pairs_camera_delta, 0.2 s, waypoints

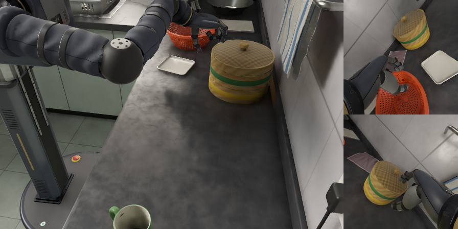R 129 -240 980, 29 67 68, 89 -45 6, 70, tips 15 4 124, 23 89 126, 7 89 125, -10 40 66, -21 39 58. L 66 -430 1274, 0 78 63, -85 -33 40, 46, tips 15 -16 125, 24 -77 125, 6 -77 125, -10 -40 66, -21 -39 59. Base. Camera 648, 0 -78 -63

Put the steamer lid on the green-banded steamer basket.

R: position x=-69 y=+19 z=-26 rotation rx=+0.0 ry=-0.2 rz=+0.7 grip=+1 thumb thumb_x=+0 thumb_y=+0 thumb_z=+0 index index_x=+0 index_y=+0 index_z=+0 middle middle_x=+0 middle_y=+0 middle_z=+0 ring ring_x=+0 ring_y=+0 ring_z=+0 little little_x=+0 little_y=+0 little_z=+1 | L: position x=+0 y=+0 z=+0 rotation rx=+0.1 ry=+0.5 rz=+0.5 grip=+1 thumb thumb_x=+0 thumb_y=+0 thumb_z=+0 middle middle_x=+1 middle_y=-1 middle_z=+0 ring ring_x=+0 ring_y=+1 ring_z=-1 little little_x=-1 little_y=+0 little_z=-1 | base forward=+0 left=+0 turn_left=+0.0
